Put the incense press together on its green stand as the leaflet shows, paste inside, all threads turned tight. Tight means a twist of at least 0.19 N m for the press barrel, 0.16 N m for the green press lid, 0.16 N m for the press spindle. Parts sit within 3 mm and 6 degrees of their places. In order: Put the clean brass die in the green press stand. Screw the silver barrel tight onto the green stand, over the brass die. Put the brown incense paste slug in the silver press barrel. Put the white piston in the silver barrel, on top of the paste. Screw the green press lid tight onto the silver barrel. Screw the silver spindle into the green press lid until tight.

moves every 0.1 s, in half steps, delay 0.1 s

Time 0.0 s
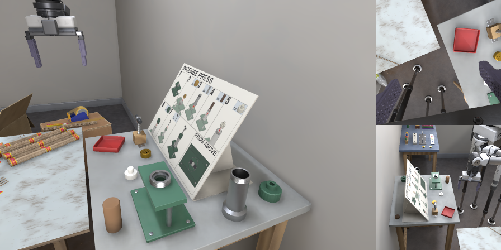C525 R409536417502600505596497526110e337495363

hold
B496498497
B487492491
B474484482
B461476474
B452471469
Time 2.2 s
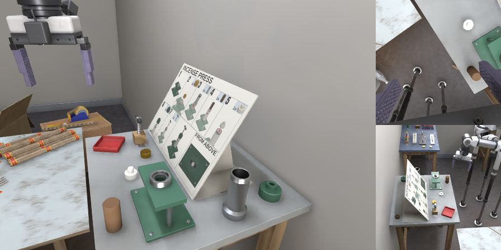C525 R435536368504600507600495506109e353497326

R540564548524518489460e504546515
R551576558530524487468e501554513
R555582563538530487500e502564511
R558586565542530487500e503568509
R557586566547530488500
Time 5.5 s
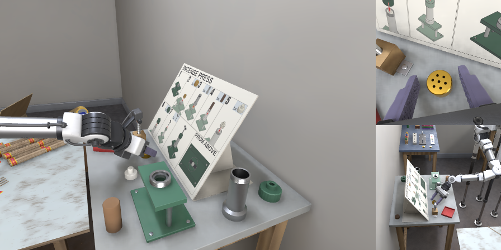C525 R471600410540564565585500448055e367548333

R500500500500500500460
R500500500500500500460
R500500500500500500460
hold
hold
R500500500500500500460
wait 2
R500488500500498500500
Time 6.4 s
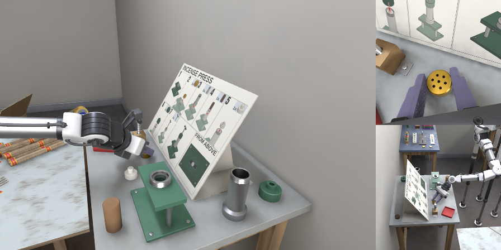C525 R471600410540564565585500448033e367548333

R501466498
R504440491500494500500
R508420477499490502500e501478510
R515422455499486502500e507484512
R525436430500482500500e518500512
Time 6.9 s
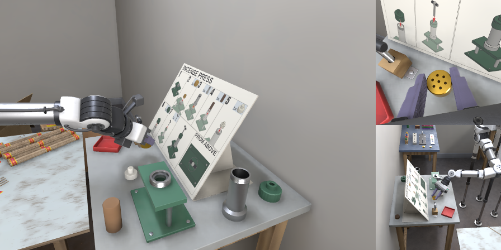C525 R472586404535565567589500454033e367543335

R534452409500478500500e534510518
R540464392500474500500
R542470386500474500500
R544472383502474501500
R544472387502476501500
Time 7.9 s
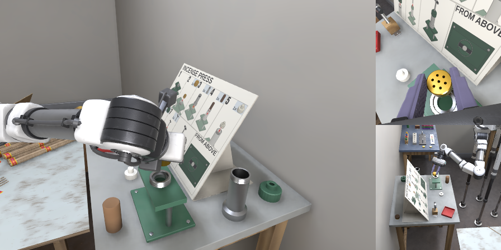C525 R490570357510565576599500487033e403550347

hold
hold
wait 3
R501502498
hold
hold
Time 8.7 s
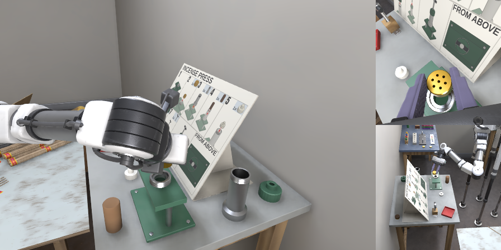C525 R490570356509565576599500487033e404551347

hold
R497504498
R493510493
R491518489e491500499
R491522489
R492520494
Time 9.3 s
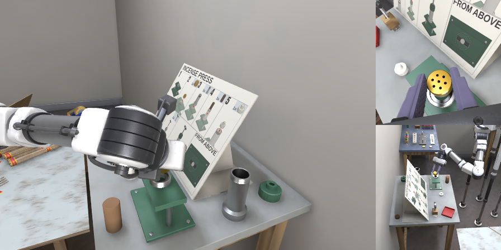C525 R489573354510565576599500487033e403551347

R495514497
R498514499
R501514498
R500512500
R500508500
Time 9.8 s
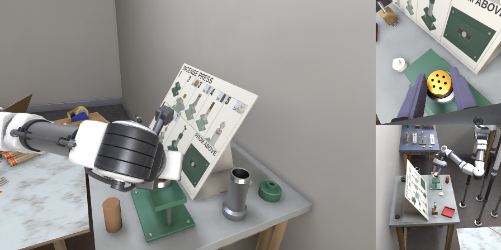C525 R488578354509565576599500487033e401552346

hold
R500502500
hold
hold
R500502500500500500531
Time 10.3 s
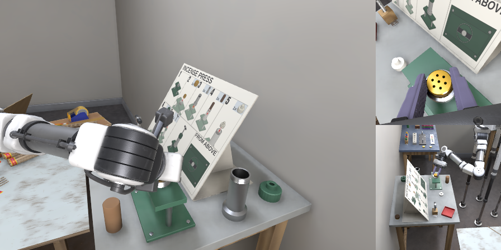C525 R488578354510565576599500487033e401552346

hold
hold
hold
hold
hold
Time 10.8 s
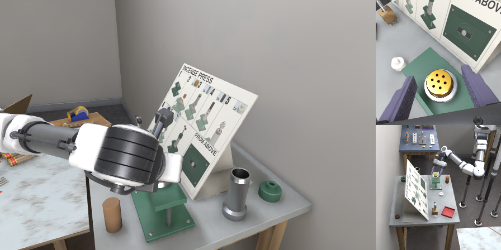C525 R488578354510565576599500487064e401552346

R500490500498498499500
R500470500496494495500
R507458500490486486500e516472515
R516458498484476477500e524450525
R526466498478468471500e533456522
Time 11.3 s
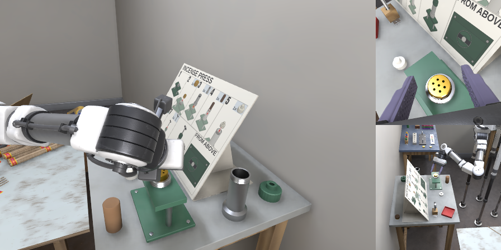C525 R489572354509568573600493495064e403550347

R537480498473462468500e542478513
R547492498469454463500e546496507
R555500496464444460500e553498504
R559504494462434460500e554478509
R561504495461428462500e552462513
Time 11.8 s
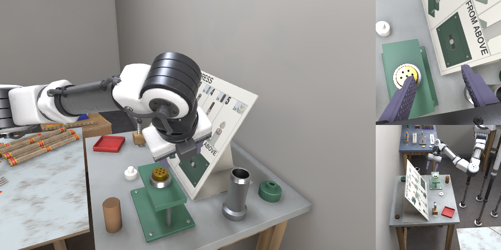C525 R502569353506585552581465548064e417543351

R560504497460424466500e547452512
R559504494459422471500e546444511
R559502494463420476500e547436509
R562500493464418481500e549436506
R564500494466420487500e554460498
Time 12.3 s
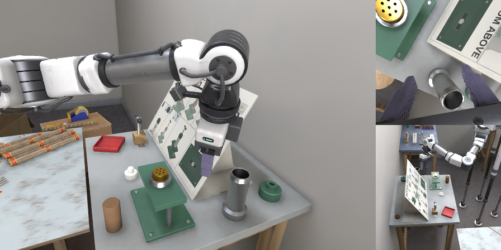C525 R518570351502598522518478596064e430528353

R563500496468426491500e558472493
R557500497474440495500e550484490
R547500498481456499500e544496488
R531500497488472499500e534500492
R514500500496488499500e512504496
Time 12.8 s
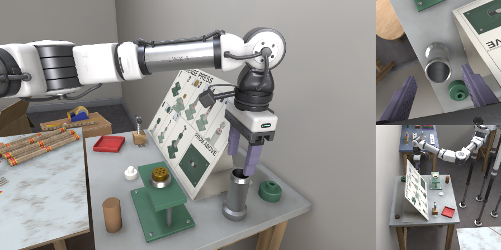C525 R531570351499600501471499596064e442524351

Re503500499
R500500500
hold
R500510500
R498522503
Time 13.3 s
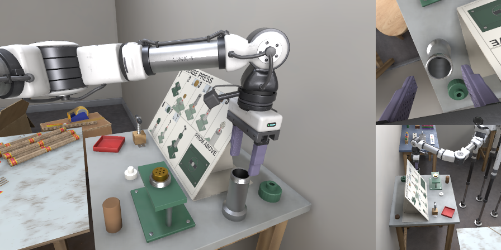C525 R532570351500600501468499595064e443524351

R498540503
R499554502
R499558502
R499552502
R499540502
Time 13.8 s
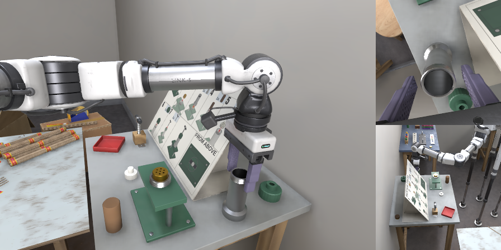C525 R532582351500600501468499595064e442530350

R500532500e498508499
R500520500
R500508500
hold
hold
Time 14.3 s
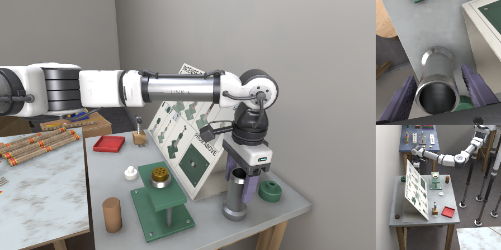C525 R532588351500600501468499595064e442533350

R500500500500500500460
R500500500500500500460
R500500500500500500460
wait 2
R500500500500500500460
R500500500500500500490
R500500500500500500490
R500496500500498500490
R498480499500486500500
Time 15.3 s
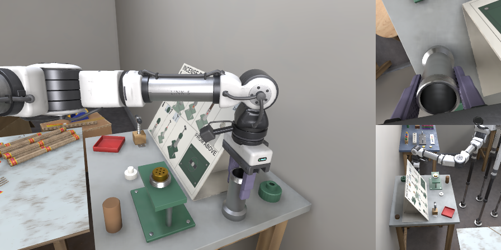C525 R532588351500600500468500595044e442533350

R497458498500472500500
R486440488500454500500
R475432476500440500500
R463444466500432500500e469486511
R453458462500428500500e457472515
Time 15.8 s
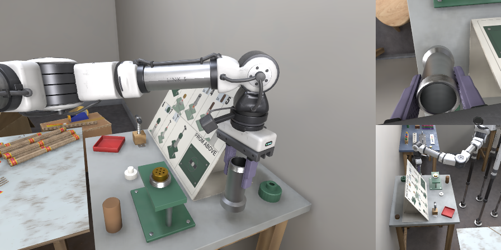C525 R529577349500600500440500580044e440531351

R451466470500430500500e455472513
R452466482500432500500e456472512
R453466498499432502500e456456512
R454460515499428502500e450456510
R452454533500418500500e452468507
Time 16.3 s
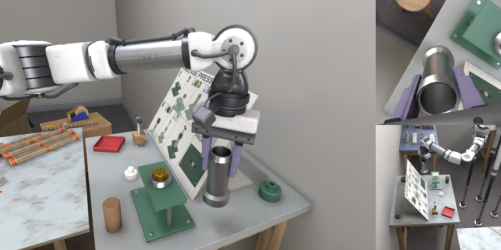C525 R516567343500600500403500523044e426521355

R452450547500410500500e443458506
R452450557500410500500
R456450559500416500500e452448500
R461462551500432500500e458462498
R468474544500448500500e468478498
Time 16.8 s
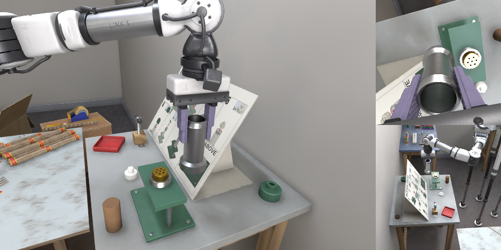C525 R504556355500600500411500454044e416513355

R481496528500464500500
R490516515502474501500
R496516507
R499504502500496500500
hold
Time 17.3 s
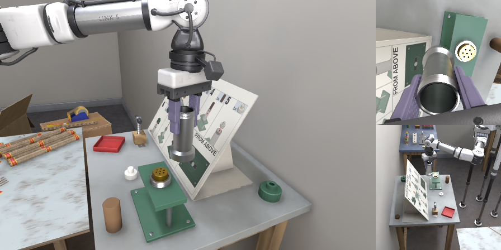C525 R499556362500600500430500428044e411511355

hold
hold
hold
R498496499
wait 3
R486498488
R471500476
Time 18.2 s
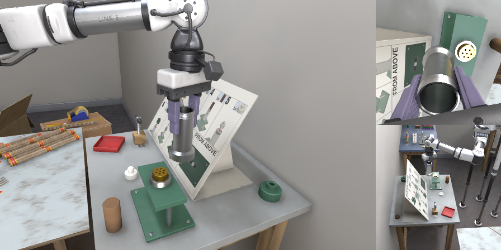C525 R499556361500600500431500428044e411511355

R457502467
R454504465e451504494
R461510469e458506494
R471514476e474508495
R484522485e485512497
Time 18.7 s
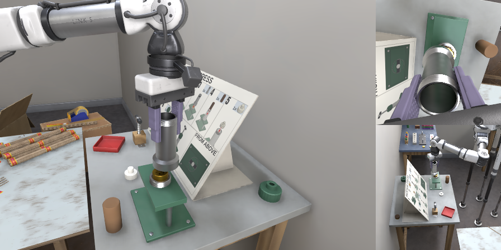C525 R490558354500600500430501428044e401513354

R494528494e493512500
R498526499
R500520500
R500512500
R500510500
